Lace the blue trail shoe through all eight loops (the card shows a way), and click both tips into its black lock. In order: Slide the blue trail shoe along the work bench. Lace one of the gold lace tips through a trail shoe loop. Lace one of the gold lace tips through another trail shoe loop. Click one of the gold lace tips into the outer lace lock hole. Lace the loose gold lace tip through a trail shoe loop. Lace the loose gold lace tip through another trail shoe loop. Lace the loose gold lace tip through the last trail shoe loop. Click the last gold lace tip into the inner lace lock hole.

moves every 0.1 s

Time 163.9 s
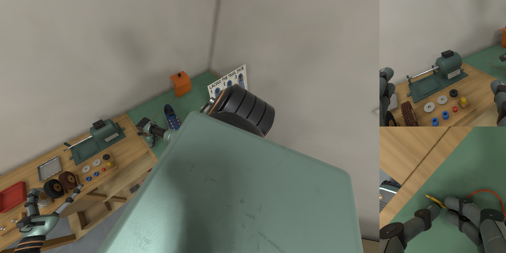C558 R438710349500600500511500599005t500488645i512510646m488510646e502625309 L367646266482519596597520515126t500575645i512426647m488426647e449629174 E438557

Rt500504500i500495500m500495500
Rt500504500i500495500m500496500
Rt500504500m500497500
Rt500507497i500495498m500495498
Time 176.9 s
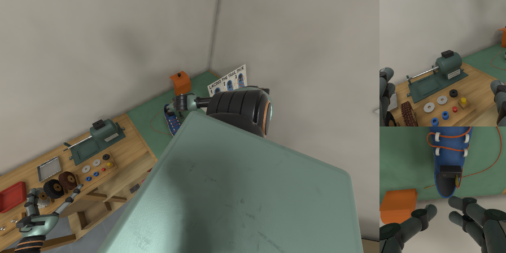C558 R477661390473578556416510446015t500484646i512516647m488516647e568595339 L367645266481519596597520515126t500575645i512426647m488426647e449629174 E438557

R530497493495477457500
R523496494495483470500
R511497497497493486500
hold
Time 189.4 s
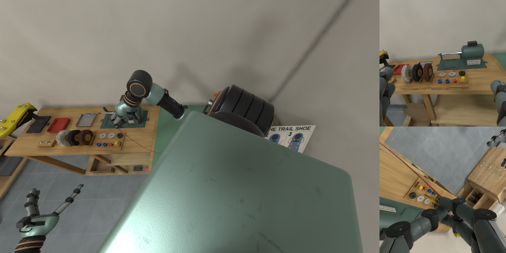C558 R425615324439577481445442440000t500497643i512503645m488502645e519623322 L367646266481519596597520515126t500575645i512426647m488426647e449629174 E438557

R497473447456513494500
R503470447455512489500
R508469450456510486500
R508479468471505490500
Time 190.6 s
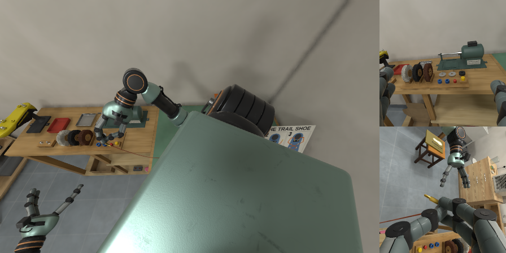C558 R426603302444562445428430494000t500497643i512503645m488502645e513623321 L367646266482519596597520514126t500575645i512426647m488426647e449629174 E438557

hold
hold
hold
hold
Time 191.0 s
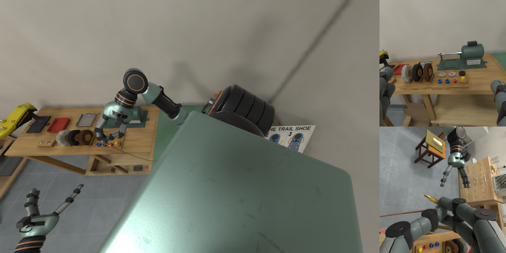C558 R427603302444562445428430494000t500497643i512503645m488502645e513623321 L367646266482519596597520514126t500575645i512426647m488426647e449629174 E438557

hold
hold
hold
B501502498
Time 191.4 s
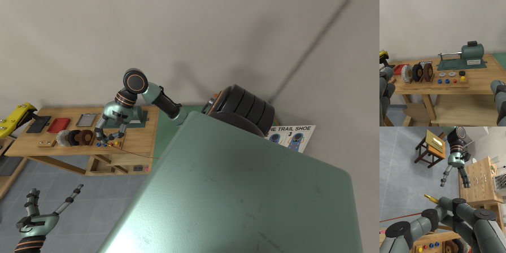C558 R427603302444562445428430494000t500497643i512503645m488502645e513623321 L367646266482519596597520514126t500575645i512426647m488426647e449629174 E438557

B504508490
B508517479
B513528467
B518538455
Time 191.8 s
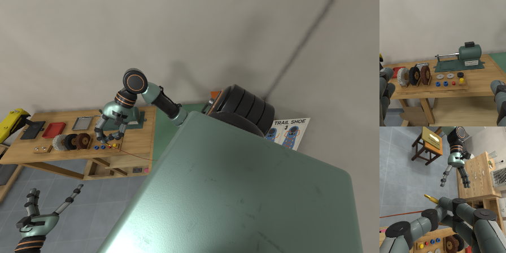C558 R426603302444562445429430494000t500497643i512503645m488502645e511623321 L366645265481519596597521515126t500575645i512426647m488426647e450629173 E438557

B523546445
B526551437
B530557429
B532560424
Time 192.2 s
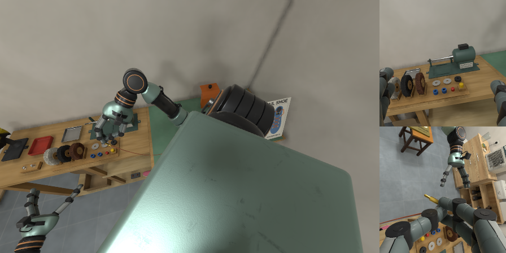C558 R426603303444562445429430494000t500497643i512503645m488502645e512623323 L366645266481519596597520515126t500575645i512426647m488426647e452629175 E438557

B534563421
B534563421
B533561424
B531559427
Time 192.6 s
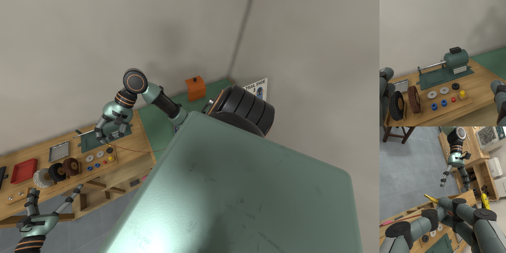C558 R426603303444562445428430494000t500497643i512503645m488502645e514623324 L367646266482519596597520515126t500575645i512426647m488426647e453629175 E438557

B529556431
B526551437
B521541448
B517534458
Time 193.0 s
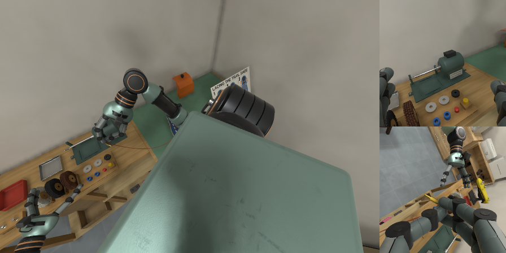C558 R427603303444562445428431494000t500497643i512503645m488502645e514623323 L367646266482519596597520515126t500575645i512426647m488426647e453629175 E438557

B513526468
B507516481
hold
hold
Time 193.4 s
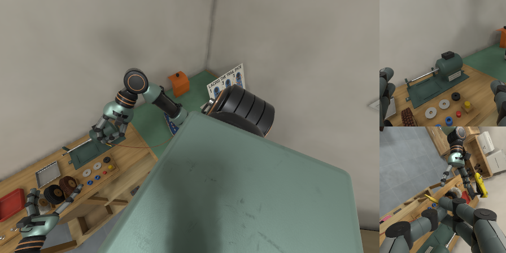C558 R427603302444562445428431494000t500497643i512503645m488502645e515623322 L368646266482519596597520514126t500575645i512426647m488426647e450629174 E438557

hold
hold
hold
hold
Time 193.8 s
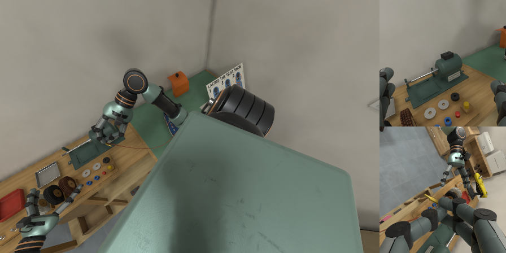C558 R426603302444562445429430494000t500497643i512503645m488502645e513623321 L367646266481519596597520515126t500575645i512426647m488426647e449629174 E438557

hold
hold
hold
hold
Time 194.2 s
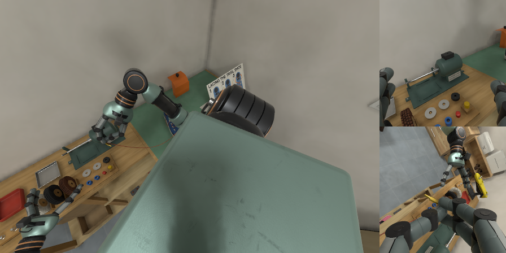C558 R427603302444562445429430494000t500497643i512503645m488502645e513623321 L367645266482519596597520514126t500575645i512426647m488426647e449629174 E438557

hold
hold
hold
hold
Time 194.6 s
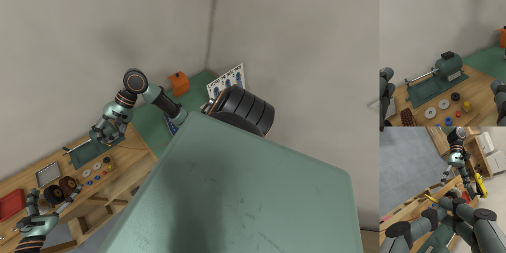C558 R427603302444562445428430494000t500497643i512503645m488502645e513623321 L367646266482519596597520514126t500575645i512426647m488426647e449629174 E438557

hold
hold
hold
hold
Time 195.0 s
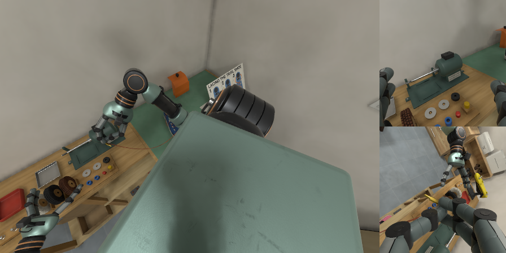C558 R427603302444562445429430494000t500497643i512503645m488502645e513623321 L367645266482519596597520514126t500575645i512426647m488426647e449629174 E438557

hold
hold
hold
hold
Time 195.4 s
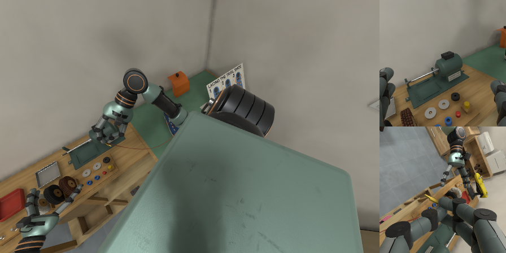C558 R427603302444562445428430494000t500497643i512503645m488502645e513623321 L367646266482519596597520514126t500575645i512426647m488426647e449629174 E438557

hold
hold
R506525504499509492500
R511551509498518484500
R517565510497523479500
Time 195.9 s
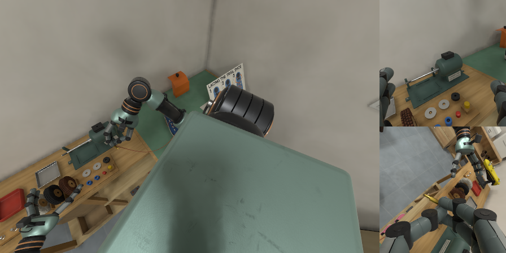C558 R429616305446569452419441507000t500497643i512503645m488502645e519626317 L367646266482519596597520514126t500575645i512426647m488426647e449629174 E438557

R521559510498522480500
R524556510499522481500
R525552511500522483500
R524545512501521484500
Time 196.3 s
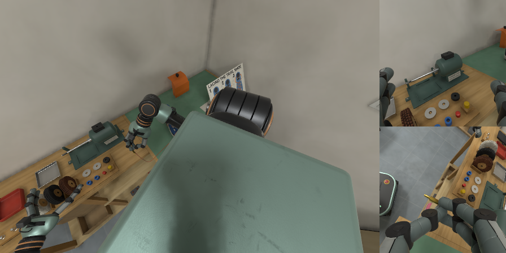C558 R438639310452581466414464535000t500497643i512503645m488502645e531629308 L367646266482519596597520514126t500575645i512426647m488426647e449629174 E438557

R523539513502521485500
R520531514503520488500
R516523516504519491500
R512518520505519493500
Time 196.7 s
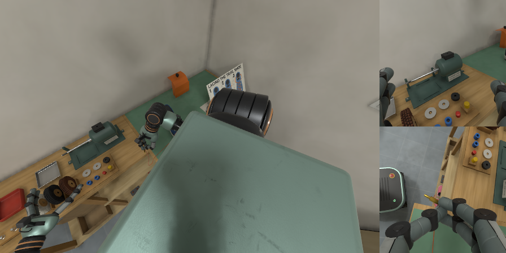C558 R446652316459589482422475557000t500497643i512503645m488502645e539629302 L367646266482519596597520514126t500575645i512426647m488426647e449629174 E438557

R508516522505519494500
R507522524504519493500
R509532525502520491500
R515544526501520488500
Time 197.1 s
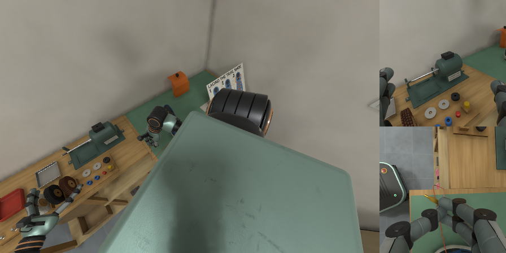C558 R449663327466594496438481576000t500497643i512503645m488502645e540629301 L367646266482519596597520515126t500575645i512426647m488426647e449629174 E438557

R521551526500520486500
R528553525500521485500
R531551524501521485500
R533544523503521486500
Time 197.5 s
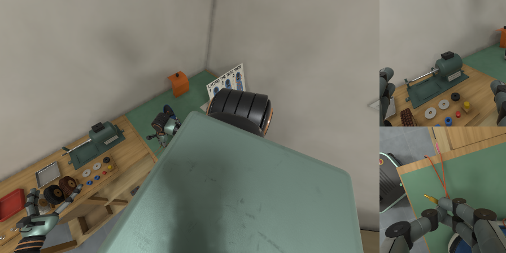C558 R461685337487599503459492591000t500497643i512503645m488502645e541629302 L367645266482519596597520514126t500575645i512426647m488426647e449629174 E438557

R534535523505522487500
R536520525507526486500
R537507527509530486500
R541497531513533485500
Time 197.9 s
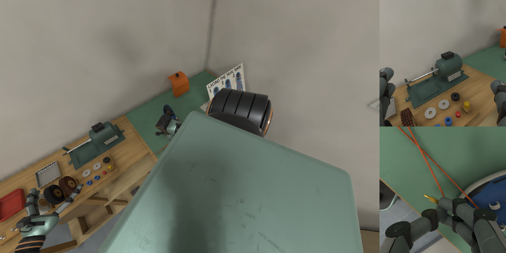C558 R476693348510599513495487599000t500497643i512503645m488502645e541628304 L367646266482519596597520514126t500575645i512426647m488426647e449629174 E438557

R544493534516533485500
R542491536518527486500
R537491537519521489500
R516485533518515496500
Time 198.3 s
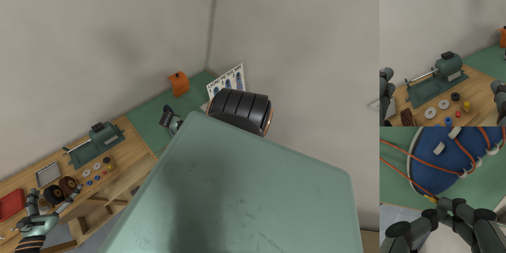C558 R493689363534589529525462589000t500497643i512503645m488502645e543627309 L367646266482519596597520514126t500575645i512426647m488426647e449629174 E438557

R493481526515509503500
R475486511508503508500
R471496498501499510500
R480500494
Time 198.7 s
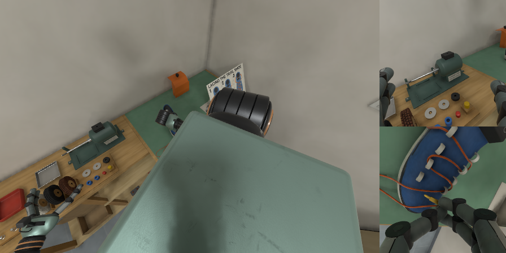C558 R484685367526590535534457584000t500497643i512503645m488502645e539627310 L367646266482519596597520515126t500575645i512426647m488426647e449629174 E438557

R493500496499499503500
hold
hold
R503508508501501501500
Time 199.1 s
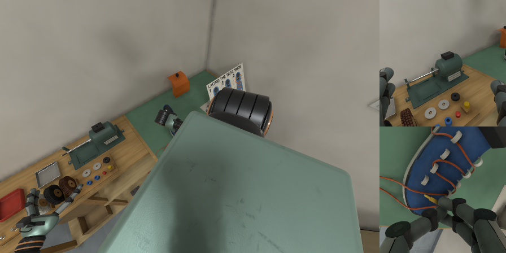C558 R482686367525590535534458584000t500497643i512503645m488502645e539627310 L367645266482519596597520514126t500575645i512426647m488426647e449629174 E438557

R504515514
R502515513
R499511506
R497508499
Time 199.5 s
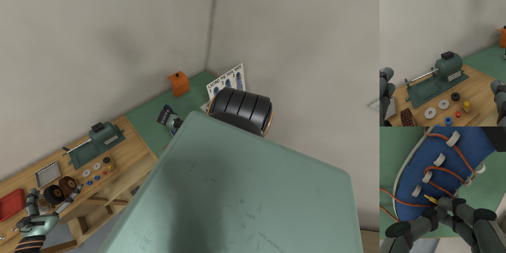C558 R483692371525590535535458584000t500497643i512503645m488502645e537627312 L367646266482519596597520514126t500575645i512426647m488426647e449629174 E438557

R496506495
R495504494
R493503494
R491502495
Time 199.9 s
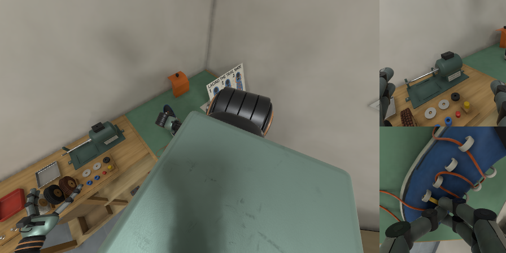C558 R480694370524590536535457583000t500498643i512503645m488502645e534628310 L367645266482519596597520515126t500575645i512426647m488426647e449629174 E438557

R491501495
R494501496
hold
hold
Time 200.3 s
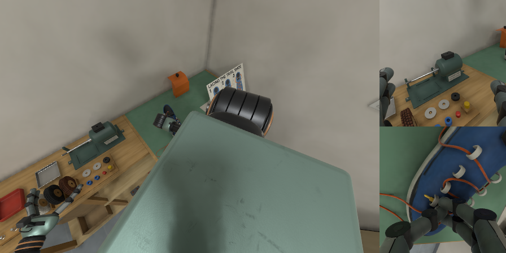C558 R478694369525590536535457584000t500498643i512503645m488502645e532629308 L367646266482519596597520515126t500575645i512426647m488426647e449629174 E438557

hold
R502498501
R503497501t500509495i500493496m500493496
R503496501t500497499i500503499m500504499
R502493498t500489502i500511501m500511501
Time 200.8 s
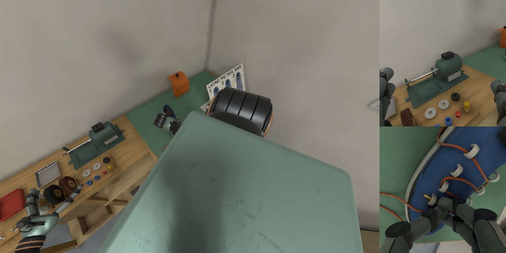C558 R479694369524590536535458584000t500497643i512503645m488503645e532629309 L367646266482519596597520514126t500575645i512426647m488426647e449629174 E438557

R499479493t500488502i500512501m500511501
R496468489i500510502m500509502
R496474491i500504501
hold
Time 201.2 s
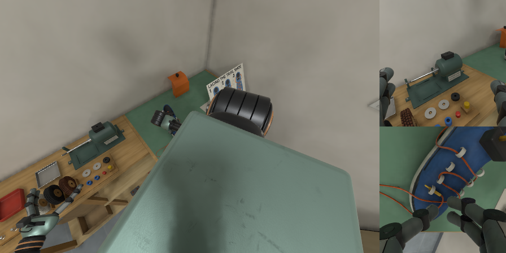C558 R477684366524590536535458584011t500485645i512514647m488513646e534629308 L367645266482519596597520514126t500575645i512426647m488426647e449629174 E438557

hold
hold
hold
hold
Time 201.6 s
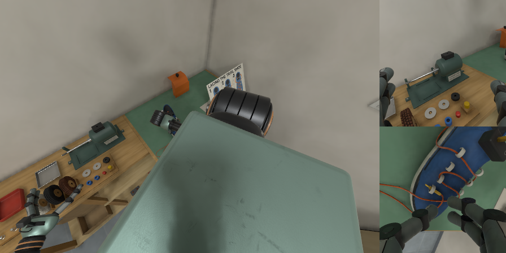C558 R477684366524590536535458584012t500485645i512514647m488514647e533629308 L367646266482519596597520514126t500575645i512426647m488426647e449629174 E438557

Rt500497502i500503501m500503501
Rt500483505i500517504m500517504
R501499499t500461506i500535505m500536505
Rt500452500i500550500m500550500
Rt500458496i500541497m500541497
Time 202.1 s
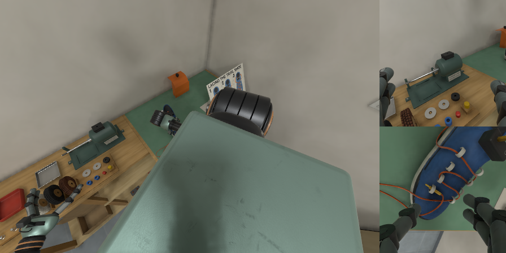C558 R477684366524590536535458584076t500452652i512545652m488545652e533629308 L367646266482519596597520514126t500575645i512426647m488426647e449629174 E438557

Rt500474494i500529494m500529494
Rt500485496i500514496m500514496
Rt500493498
hold
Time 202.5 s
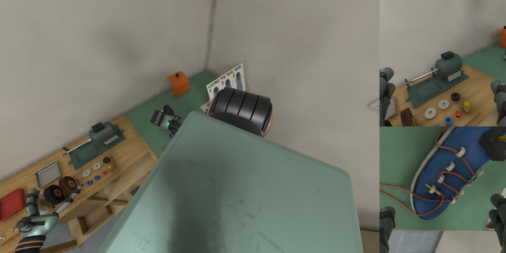C558 R477684366524590536535458584126t500424646i512573647m488573647e533629308 L367646266482519596597520514126t500575645i512426647m488426647e449629174 E438557

R500498500499496499500t500509500i500492500m500492500
R499497501498488495500t500513500i500488500m500488500
R498497501497482492500i500489500m500489500
R497498501496480490500t500509499i500490499m500489499
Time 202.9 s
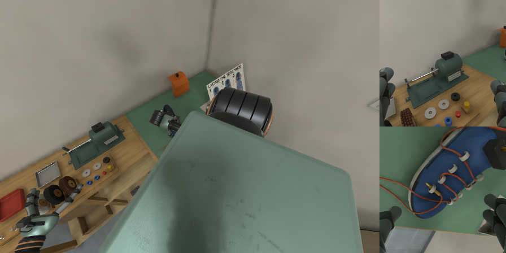C558 R476684366525590537520458589110t500435646i512562647m488562647e532629308 L367645266482519596597520514126t500575645i512426647m488426647e449629174 E438557

R497498501496480490500t500507500i500489500m500489500
R498499500495480490500t500506500i500489500m500489500
R499499500495481491500t500506500i500488500m500488500
R498500500495481491500t500507500i500489497m500488496
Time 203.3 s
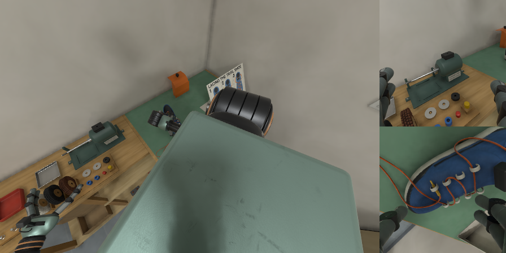C558 R476683367527589538489464593089t500443646i512550647m488549647e530629307 L367646266482519596597520515126t500575645i512426647m488426647e449629174 E438557

R498500500495480490500t500508500i500489493m500488492
R498500500495481490500t500508500i500487487m500487485
R498500500495481490500t500509497i500488486m500489487
R498501500495481490500t500509494i500489491m500490492
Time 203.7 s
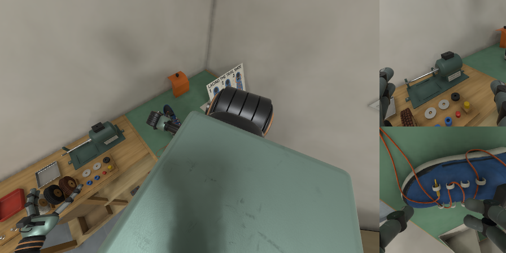C558 R474684367529588539460474588063t500453645i512533635m488532633e528630306 L367646266482519596597520515126t500575645i512426647m488426647e449629174 E438557

R498502500495481490500t500509490i500490495m500490497
R498504500495481490500t500511487i500490499m500488499
R498505500495481490500t500511489i500487499m500488499
R497505500495481490500t500509493i500488500m500489500
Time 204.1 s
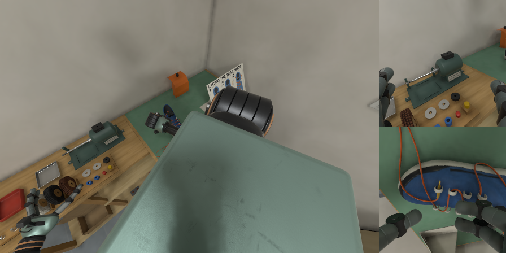C558 R473686367530586540434488575037t500467632i512521631m488520630e525630305 L367646266482519596597520515126t500575645i512426647m488426647e449629174 E438557

R497506499494481490500t500507497i500495500m500495500
R497506499494481490500t500506500i500496500m500496500
R497508499494481489500t500505500
R497508499494481490500t500510500
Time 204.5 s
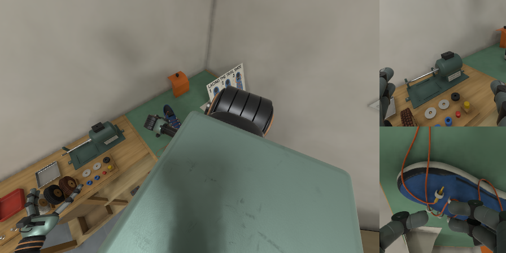C558 R472689367532585541416505554022t500475630i512514631m488514630e522630304 L367646266482519596597520515126t500575645i512426647m488426647e449629174 E438557

R498506499496485492500t500503500
R499502499498492496500t500506498i500495498m500495498
Rt500505500i500499500m500500501
Rt500506500m500501500
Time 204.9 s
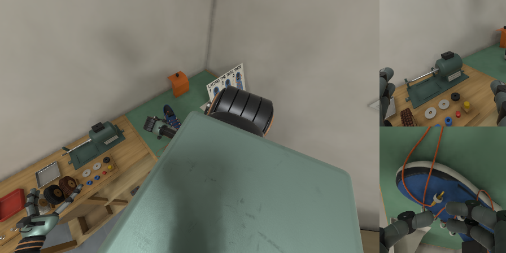C558 R471690367533585542410514542012t500482629i512511630m488511630e520630303 L367646266482519596597520515126t500575645i512426647m488426647e449629174 E438557

Rt500501500i500501500m500501500
R501507498500500500500t500502500i500501500m500501500
R502519497
R503525496i500501501
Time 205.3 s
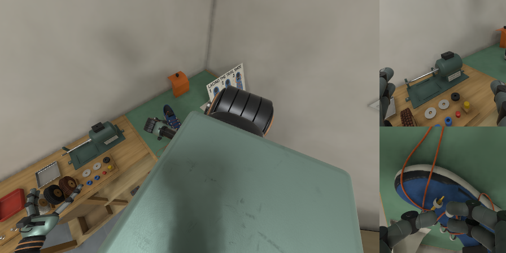C558 R471694367533585542410514542010t500485629i512512630m488512630e520630302 L367646266482519596597520514126t500575645i512426647m488426647e449629174 E438557

R503521498
R503514500
R504508502
R504503503
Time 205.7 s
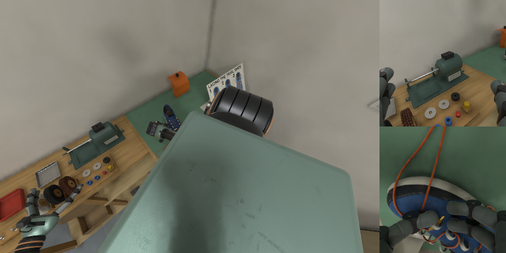C558 R472701367533584542410514542010t500486629i512513631m488513630e519630302 L367646266482519596597520515126t500575645i512426647m488426647e449629174 E438557

R503501502
hold
hold
Rt500500501
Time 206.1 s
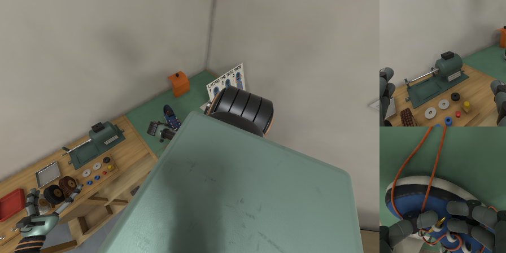C558 R472701367533585542410514542010t500486629i512513631m488513630e519630303 L367646266482519596597520514126t500575645i512426647m488426647e449629174 E438557

Rt500505501i500495500m500496501
hold
Rt500505500i500495500m500495500
Rt500504500i500495500m500494500
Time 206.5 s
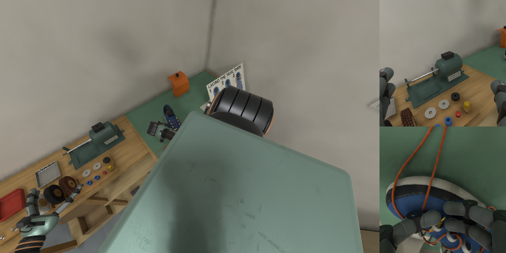C558 R472701367533585542410514542002t500490630i512509631m488509631e519630303 L367646266482519596597520515126t500575645i512426647m488426647e449629174 E438557

Rt500504500i500495500m500494500
Rt500504500i500495500m500495500
Rt500501499i500499499m500499499
Rt500502497i500498498m500497497
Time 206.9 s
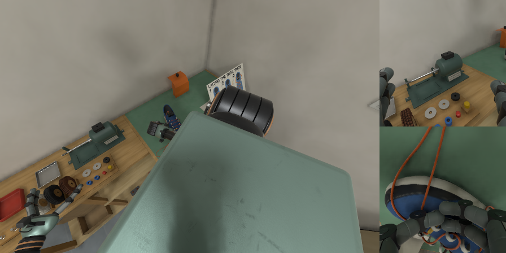C558 R472701367533585542410514542000t500493630i512504631m488505631e519630303 L367646266482519596597520515126t500575645i512426647m488426647e449629174 E438557

hold
Rt500503498i500497498m500496498
R501499499
Ri500498499
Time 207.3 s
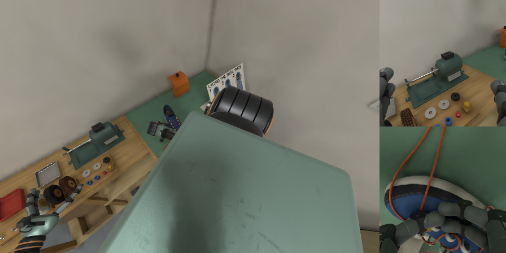C558 R472701367533585542410514542000t500494629i512503629m488505630e519630303 L367645266482519596597520515126t500575645i512426647m488426647e449629174 E438557

R500499498499498500500
R497500497496495501500
R495500496494492502500t500502499i500499500m500498499
R495499496492489503500
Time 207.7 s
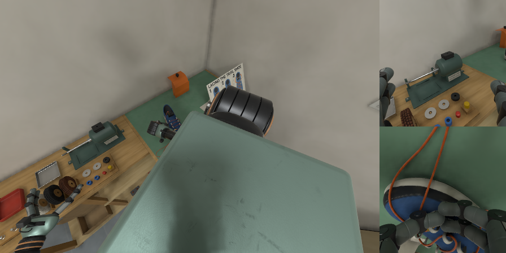C558 R471701366529587540408514536000t500494629i512503630m488504630e520630303 L367646266482519596597520514126t500575645i512426647m488426647e449629174 E438557

R496499496493489503500
R496499498495492503500
R495500499497496501500
R493501500
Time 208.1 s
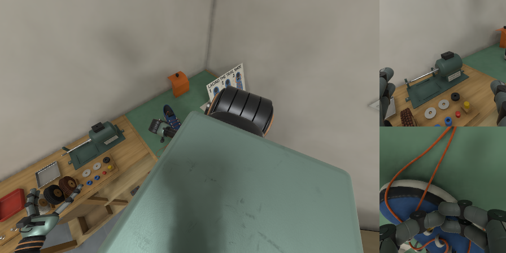C558 R469702365522591536404514524000t500494629i512503630m488504630e522630304 L367645266482519596597520514126t500575645i512426647m488426647e449629174 E438557

R492501500
R492501502
R491501502m500497499
R491502500
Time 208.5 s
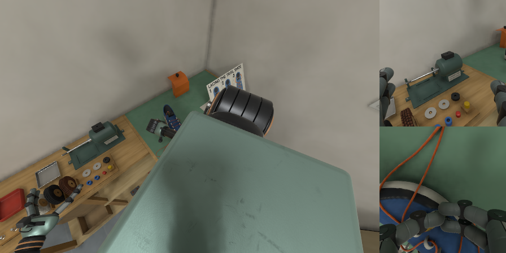C558 R465702366522591536404514523000t500494629i512503630m488504630e518630305 L367646266482519596597520515126t500575645i512426647m488426647e449629174 E438557

R489503496
R489504492i500498499
R490502492
hold
